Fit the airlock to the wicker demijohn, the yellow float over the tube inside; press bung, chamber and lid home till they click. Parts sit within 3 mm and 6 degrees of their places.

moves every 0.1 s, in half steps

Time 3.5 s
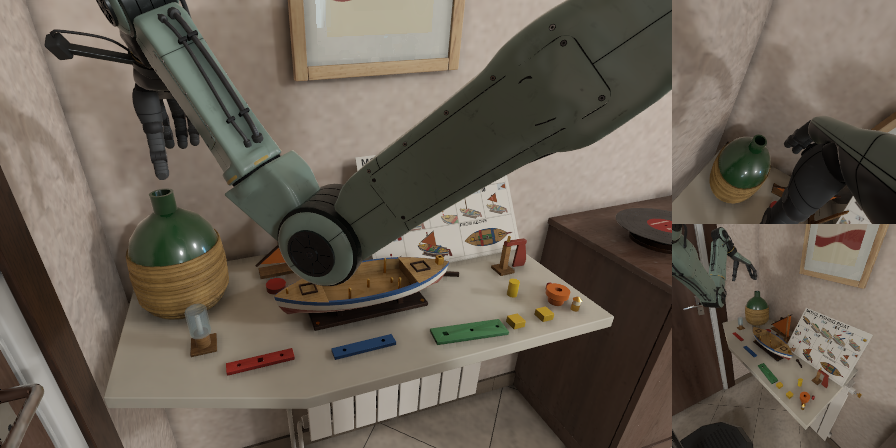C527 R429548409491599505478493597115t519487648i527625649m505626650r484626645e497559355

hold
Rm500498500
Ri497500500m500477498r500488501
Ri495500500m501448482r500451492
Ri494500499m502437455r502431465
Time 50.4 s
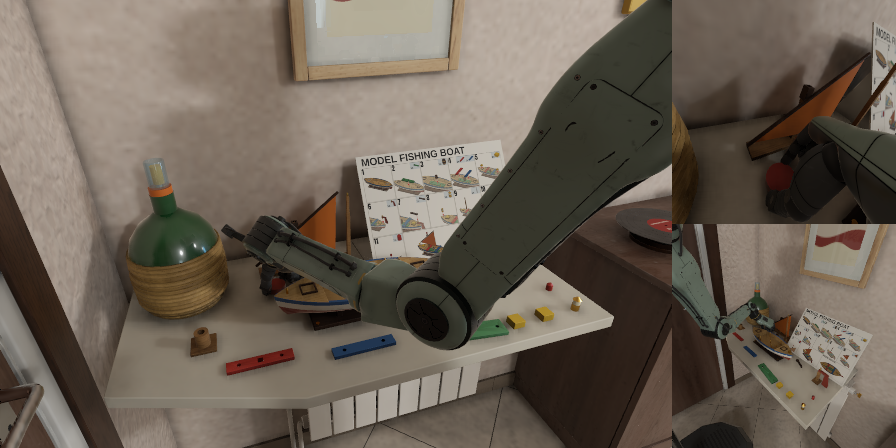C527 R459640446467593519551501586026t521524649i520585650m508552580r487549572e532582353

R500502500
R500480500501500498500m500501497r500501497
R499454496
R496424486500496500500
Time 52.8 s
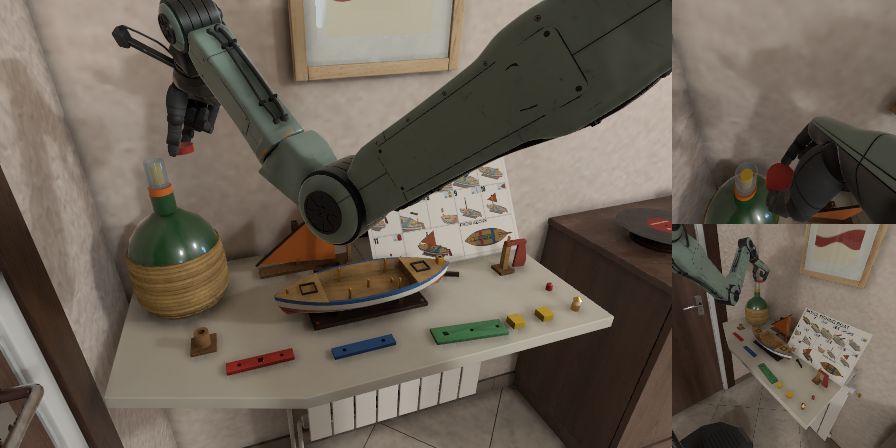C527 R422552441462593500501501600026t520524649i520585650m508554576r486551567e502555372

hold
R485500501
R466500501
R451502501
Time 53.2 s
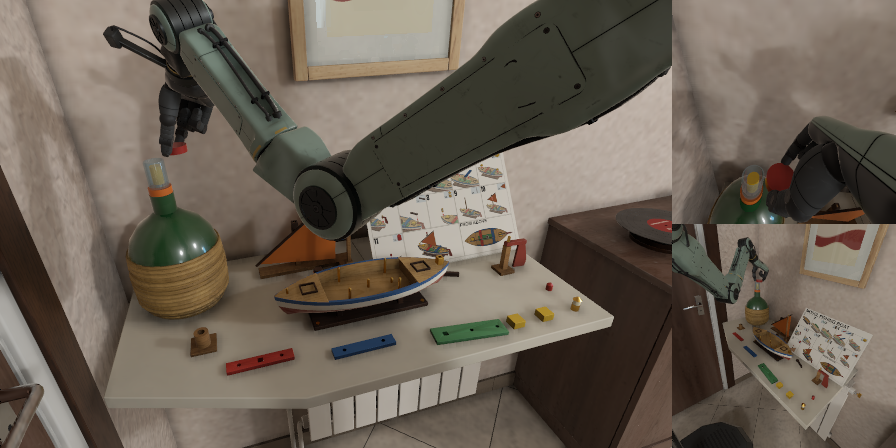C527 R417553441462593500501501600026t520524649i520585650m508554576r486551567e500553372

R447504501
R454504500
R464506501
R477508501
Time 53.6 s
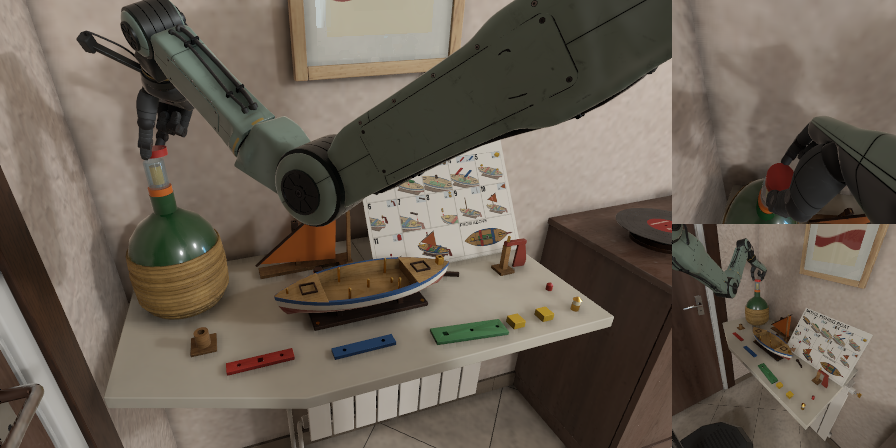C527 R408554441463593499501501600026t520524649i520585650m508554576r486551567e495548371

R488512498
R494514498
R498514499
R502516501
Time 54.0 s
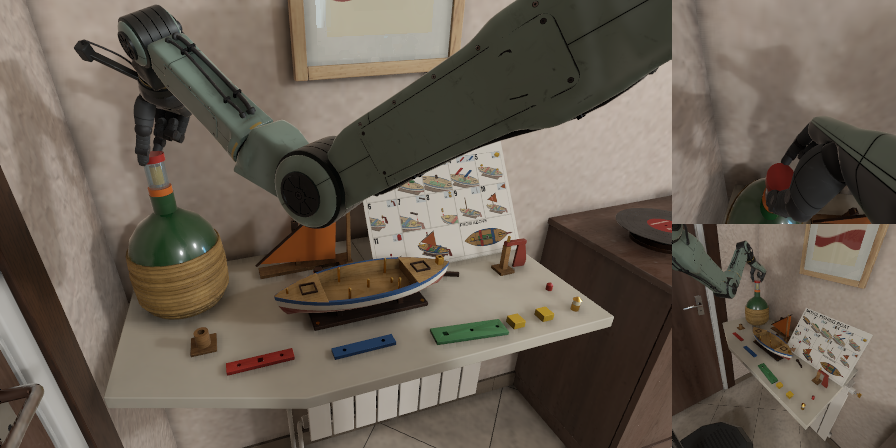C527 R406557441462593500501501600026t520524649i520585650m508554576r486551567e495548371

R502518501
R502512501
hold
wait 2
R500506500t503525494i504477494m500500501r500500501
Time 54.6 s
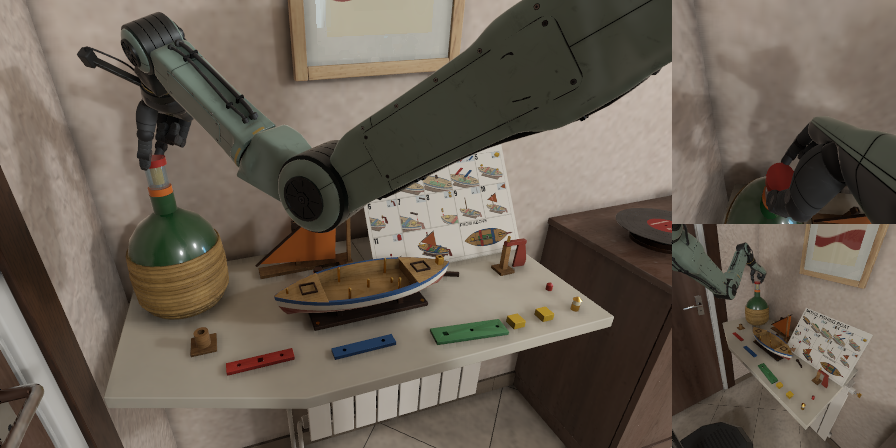C527 R407559441462592500501500600026t520524649i520585650m508554576r486551567e496549370

R500508500t504536489i506467489
R500512500t504537489i506466489
R497516501i505465488
R497518501t503536489m500500499
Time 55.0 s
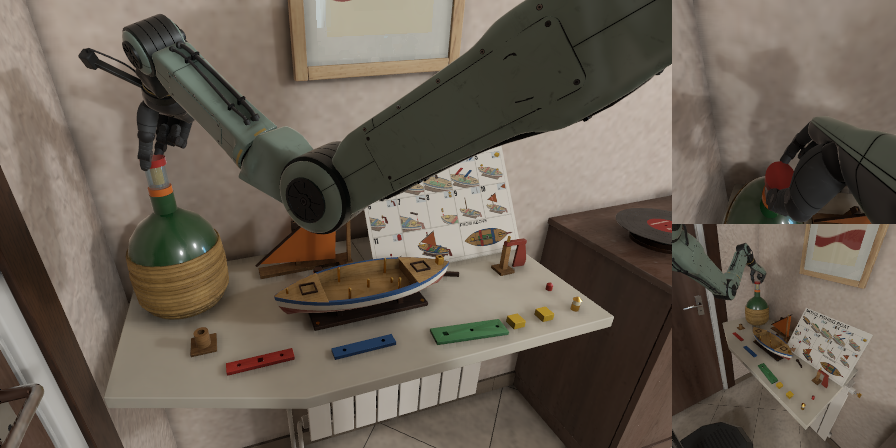C527 R407559441462592500501500600025t521525648i522585650m508554576r486551568e496550370

R497522501
R497526501
R497528503
hold
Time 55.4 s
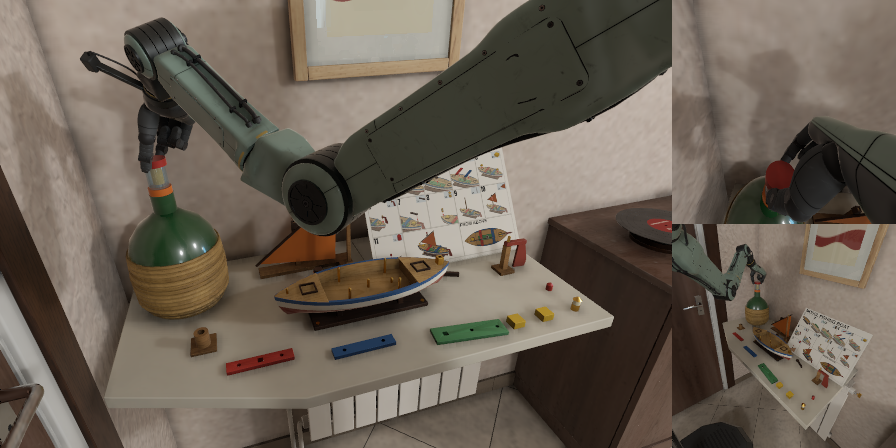C527 R407561441461592500501500600025t522525648i521585650m508554576r486551568e496550370

R496522501
hold
hold
R497510501t501531492i503471492r500501499
R497498501t501526493i502475493
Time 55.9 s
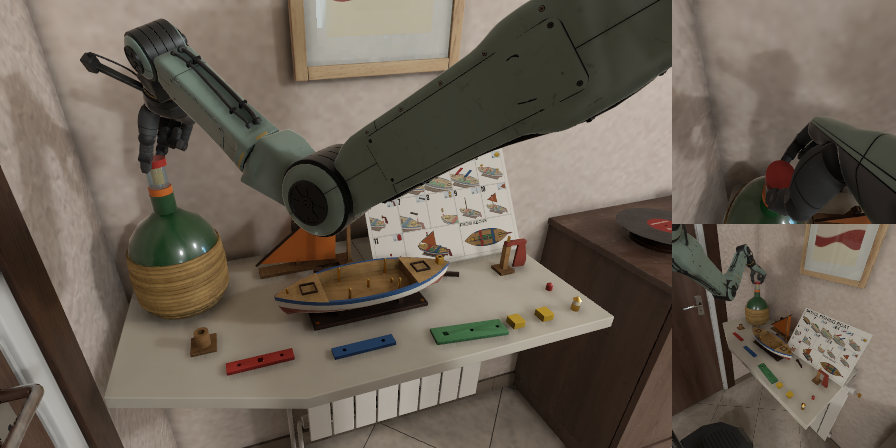C527 R407560441461592500501500600025t522525648i521585650m508554576r486552568e496550370

R497494501t501523495i502478495
R500492500t502521495i503480495
Rt502520496i502481496
Rt502519496i502482496
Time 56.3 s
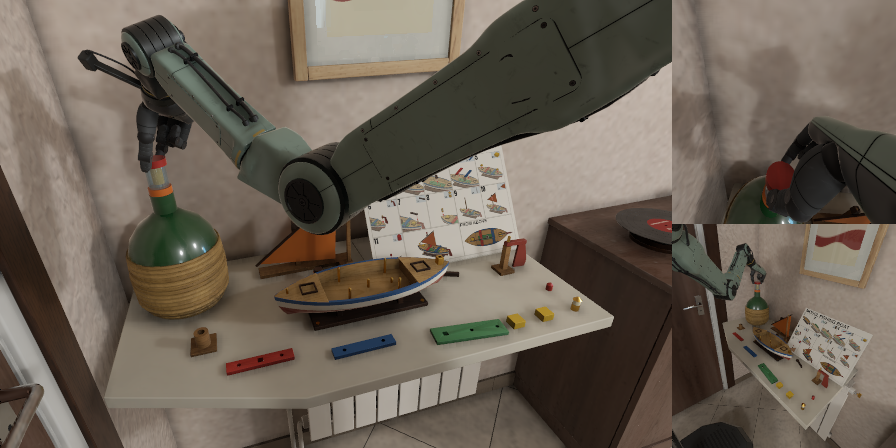C527 R407560441462593500501500600026t520525649i520585650m508554576r486552567e496550370

Rt502518496i502483496
Rt502518497
Rt502513498i502488498
R502498501t501504499i501496499
R502500501t500500499i500501500
Rt500500499
Rt501500500i500501500
Rt500500501i500501500
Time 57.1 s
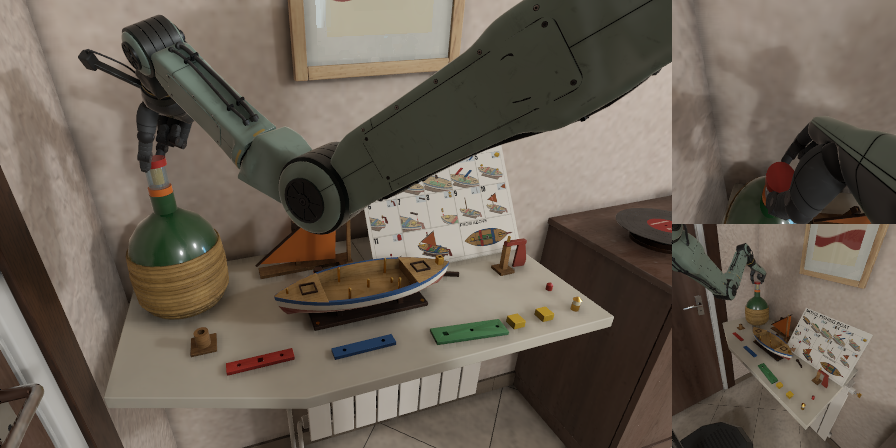C527 R407560441462593500501500600030t520522649i520588650m508554576r486552567e496550370

Rt500498500i500503500
R504500499t500498500
R521498499t500495500i500505500m500499505r500498504
R542494499t500493500i500508500m500498508r500497507
R568488499t500493500i500509500m500498509r500497508
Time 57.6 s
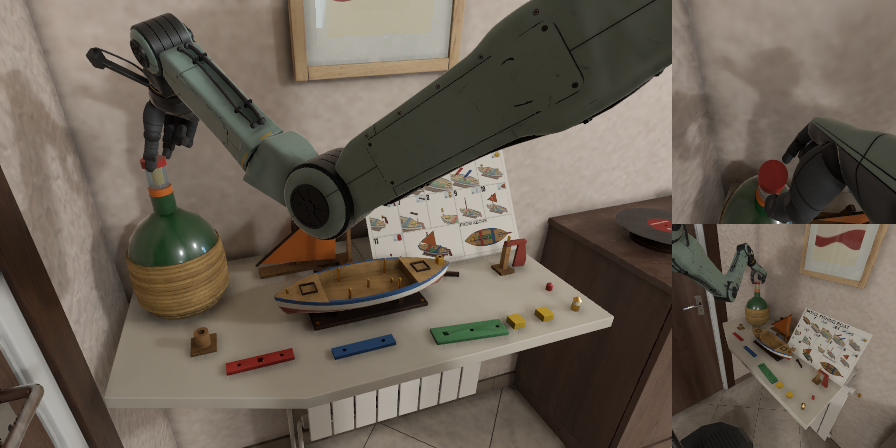C527 R410559441462593500501500600035t520518649i520592650m508553579r486551569e498552370

R587482499m500500507r500499507
R593478499m500501505r500499505
R587476499m500501504r500500503
R568480499r500500502
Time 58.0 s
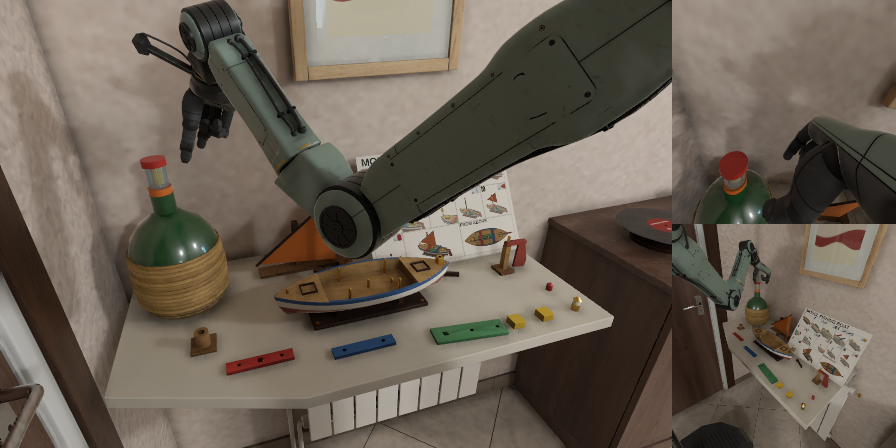C527 R431554441461592500501500600045t520512649i519600650m508552588r487548578e507560371

R546488500
R521496499
R506498500
hold
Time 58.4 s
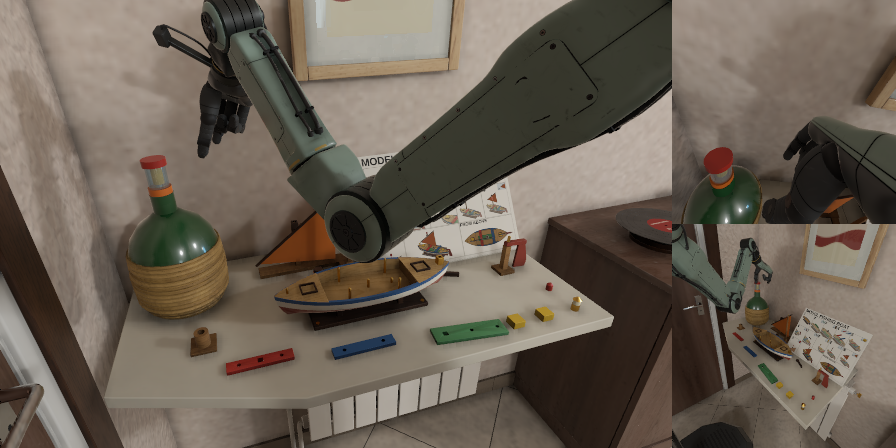C527 R437552441462592500501500600045t520512649i519600650m508553590r486549580e510562372

hold
hold
hold
hold
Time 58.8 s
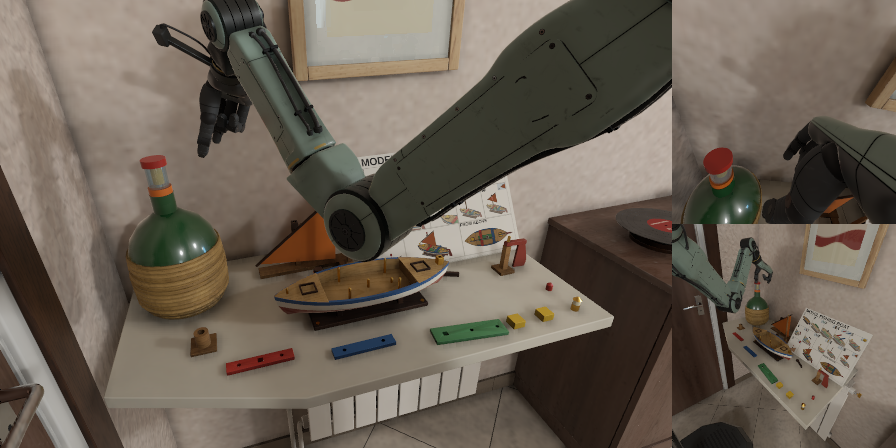C527 R437552441462593500501501600045t520512649i519600650m508553590r486549580e510561372

hold
hold
hold
hold
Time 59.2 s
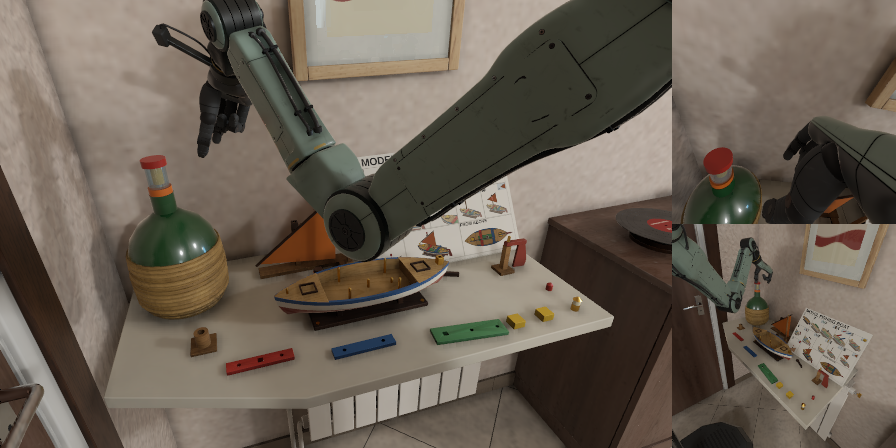C527 R437552441462593500501501600045t520512649i519600650m508553590r486549580e510561372

done
